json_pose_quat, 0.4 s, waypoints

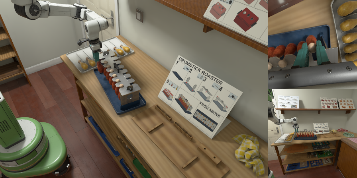R 585 -254 1069, 0 0 -100, 24 97 0, 23. Base. Camera 24 -1334 1905, 46 56 -68, 77 -63 0
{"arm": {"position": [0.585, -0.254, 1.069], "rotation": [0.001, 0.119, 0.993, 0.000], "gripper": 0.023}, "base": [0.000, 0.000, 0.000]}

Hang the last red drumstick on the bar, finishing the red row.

{"arm": {"position": [0.617, -0.261, 1.070], "rotation": [0.007, 0.119, 0.992, 0.031], "gripper": 0.017}}
